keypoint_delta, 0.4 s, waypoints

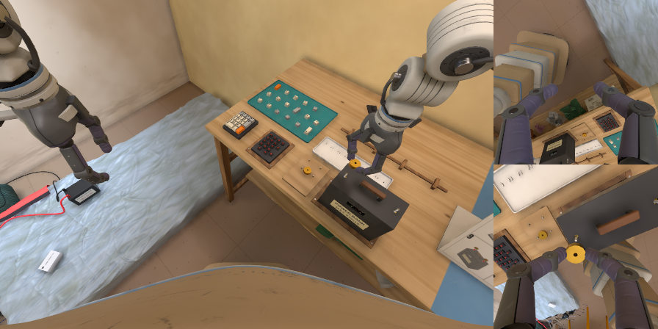R 275 445 289, 0 100 1, 29 1 -96, 20, tips 0 -19 145, 0 18 146. L -261 320 213, 0 100 0, -26 0 97, 47, tips 0 32 146, 0 -32 147. Base. Head 0 57. Camera 643, 0 84 54, 100 0 0

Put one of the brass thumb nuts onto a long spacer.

R501503500503501483495501512t500511496i500484494 L500500500501500496498500505t500500500i500500500 B500500500
